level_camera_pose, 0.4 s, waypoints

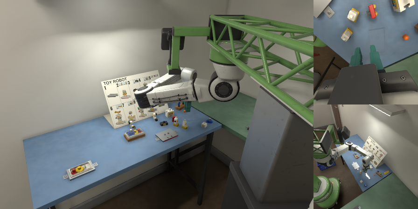R 196 628 1126, 1 100 0, -14 1 99, 22. Base. Camera 733, 0 47 88, 100 -1 0
R549657532501600500486501599022 B500500500

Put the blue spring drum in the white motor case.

R580665537500600500490500600022
